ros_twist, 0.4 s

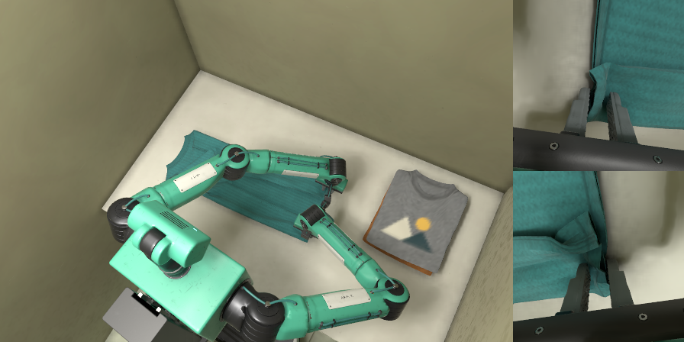R 454 -123 15, -2 13 -99, 15 -98 -14, 21. L 650 -90 16, -2 15 -99, -16 98 15, 21. Base. Camera 6 -495 1792, 28 35 -89, 58 -80 -13

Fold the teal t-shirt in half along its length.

right_twist: {linear: {x: -0.002, y: 0.010, z: 0.003}, angular: {x: 0.10, y: 0.01, z: 0.01}}
right_gripper: {position: 0.014}
left_twist: {linear: {x: -0.002, y: 0.007, z: 0.002}, angular: {x: 0.09, y: 0.02, z: 0.00}}
left_gripper: {position: 0.011}
cmd_vel: {linear: {x: 0.000, y: 0.000}, angular: {z: 0.000}}
